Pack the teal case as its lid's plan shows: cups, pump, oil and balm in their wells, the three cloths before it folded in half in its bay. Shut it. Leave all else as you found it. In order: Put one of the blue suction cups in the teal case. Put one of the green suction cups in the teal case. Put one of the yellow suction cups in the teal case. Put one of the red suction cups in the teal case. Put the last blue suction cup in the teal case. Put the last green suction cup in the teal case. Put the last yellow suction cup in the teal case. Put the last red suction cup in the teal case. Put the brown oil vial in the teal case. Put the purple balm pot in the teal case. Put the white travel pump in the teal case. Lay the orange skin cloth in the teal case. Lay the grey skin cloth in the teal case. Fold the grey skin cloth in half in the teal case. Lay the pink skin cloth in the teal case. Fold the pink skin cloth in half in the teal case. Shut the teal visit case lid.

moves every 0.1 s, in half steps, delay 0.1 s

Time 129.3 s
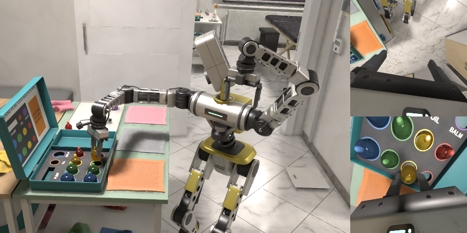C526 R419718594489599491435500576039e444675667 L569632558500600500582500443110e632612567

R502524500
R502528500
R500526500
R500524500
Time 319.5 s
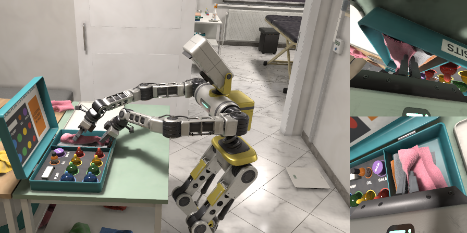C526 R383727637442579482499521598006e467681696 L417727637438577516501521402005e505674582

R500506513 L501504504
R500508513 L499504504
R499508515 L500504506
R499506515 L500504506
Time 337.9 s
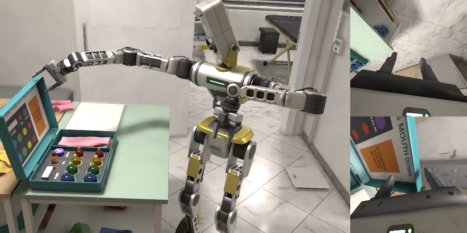C526 R342658645418556492444417495080e447631693 L555677561482597481572500430060e631622543

R466522496
R474520496
R478516497
R484512498
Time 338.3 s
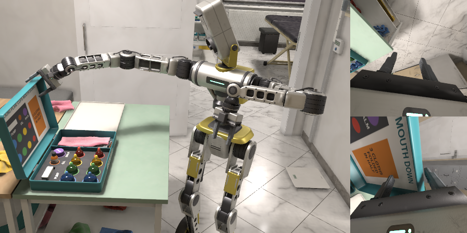C526 R335663645418556492444417495080e445632682 L555677561482597481572500430060e631622543

hold
R498500500
hold
hold
hold
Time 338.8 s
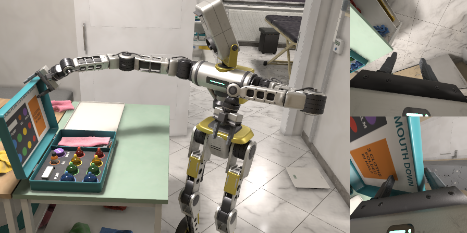C526 R333664644418556492444417495080e444633678 L555677561482597481572500430060e631622543

R502504500
R506508501502500500497
R512504501502500499500
R520500501501500494495
R529496500502500490500
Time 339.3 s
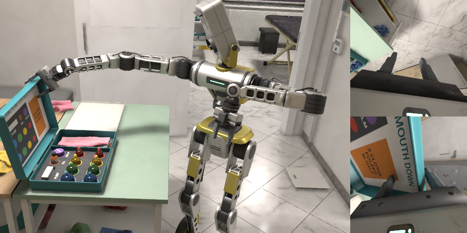C526 R334664644417556492444417495078e445633680 L555677561482597481572500430060e631622543

R534498502503500486493
R541494501503498486500
R543498502504500484494
R543498502502500484500
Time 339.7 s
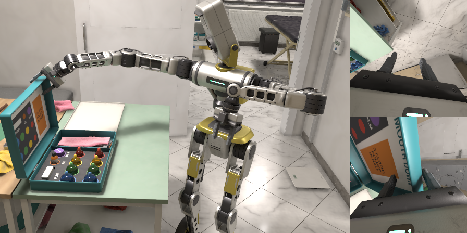C526 R343660644422562492438422494063e446630688 L555677561482597481572500430060e631622543

R541500501503500486500
R526502502
R510506500
hold
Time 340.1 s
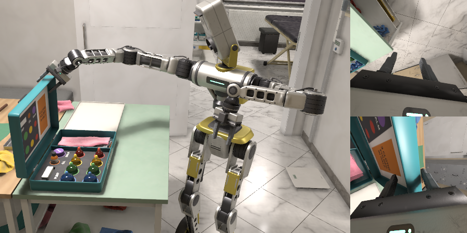C526 R349659645426567493433426494063e447630692 L555677561482597481572500430060e631622543

hold
hold
R514504501500498492497
R529502500501498488500
R538502503503500488496
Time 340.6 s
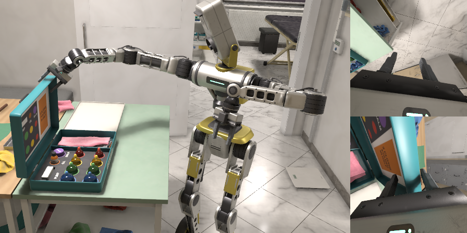C526 R352658644429570492430428493060e447630694 L555677561482597481572500430060e631622543

R545502502503500488493
R549504501502500490500
R551504502502500492500
R551506502501500494500
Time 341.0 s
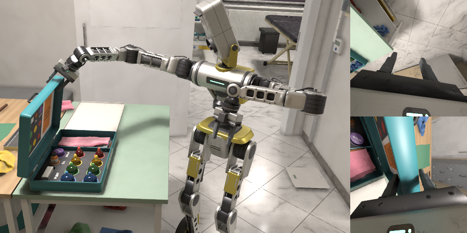C526 R362658645433574493426433493053e448630699 L555677561482597481572500430060e631622543

R549506501
R547508501
R547508501
R543510500
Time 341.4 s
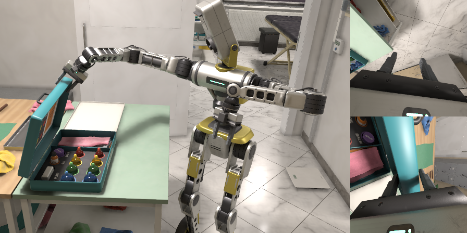C526 R373660645434575494425434492053e451633706 L555677561482597481572500430060e631622543

R535508500
R519506498
R506502499
hold
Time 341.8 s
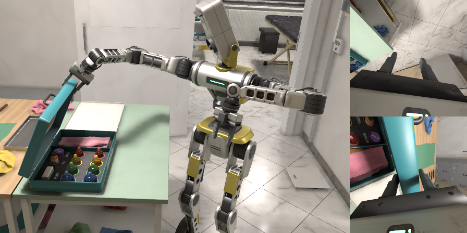C526 R378661645434575494425434492053e452634708 L555677561482597481572500430060e631622543

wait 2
R499500498
R499500496 B500500499
L498500500 B500500497
R501500496 L496500501 B500500495
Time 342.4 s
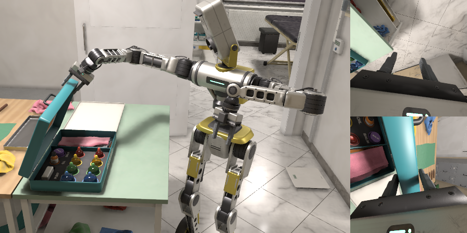C526 R378661645434575494425434493053e452634708 L555677561482597481571500430060e631622542

R500500492500498500500 L496500501500502500500 B500500494
R501500488 L496500501 B500500493
R501500484500498500500 L496500501 B500500492
R500500480500496500500 L496500501 B500500490
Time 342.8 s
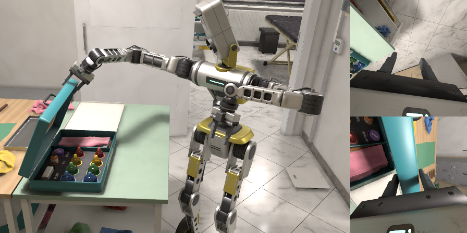C526 R378661647434575495425434493053e452633709 L552677561481597482569500428060e627622541

R501500478 L496500499500502500500 B500500489
R501500476500496500500 L496500499 B500500488
R501500472500496500500 L496500501 B500500487
R502500468498496500500 B500500485
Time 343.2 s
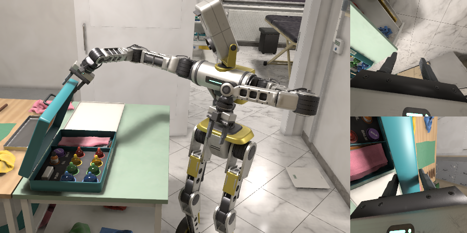C526 R378661648434575495425434494053e453632710 L547677562480597483566500425060e622622539

R502500464498494500500e493486481 L496500501500502500500 B500500484
R502500462500494500500 L496500501 B500500483
R502500460500494500500 B500500482
R502502456500494500500 L498500502 B500500481
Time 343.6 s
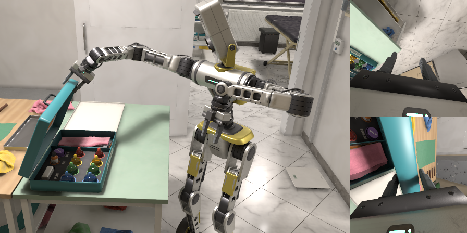C526 R378661650434575495425434495053e454630712 L542677564479597484561500421060e615622536

R501500452500492500500 L496500502500502500500 B500500480
R501500450500492500500 B500500479
R502500448500492500500 L498500500 B500500478
R502498444500492500500 B500500478
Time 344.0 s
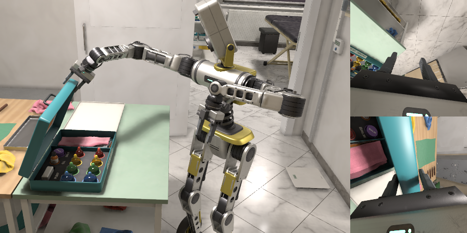C526 R378661652434575496425434495053e455628713 L536677566478597486555500417060e607622534

R501500442500492500500 L498500502 B500500478
R502500440500490500500 B500500477
R503500440500490500500 B500500476
R504500438500490500500 L498500500 B500500476
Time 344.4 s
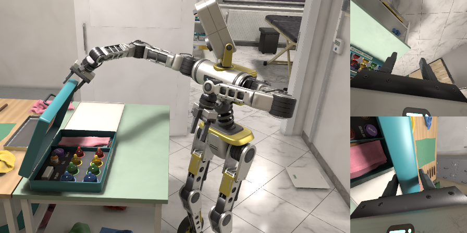C526 R377661652434575496425434495053e456626712 L530677569478597487550500413060e600622532

R503500436500490500500 L498500500500502500500 B500500476
R502500436500490500500e490486458 B500500476
R502500436500492500500 B500500475
R501498436500492502500 B500500475
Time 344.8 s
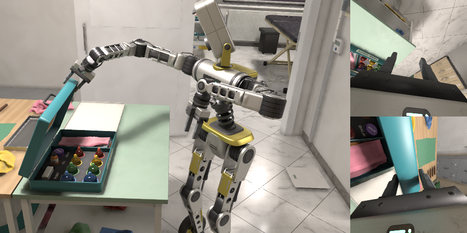C526 R378661653434575496425434496053e458624711 L523677573476597489542500409060e589622530

R502500436500490500500 B500500475
R503500435500490500500 B500500476
R501500433500490500500 B500500476
R502500433498490500500 B500500477
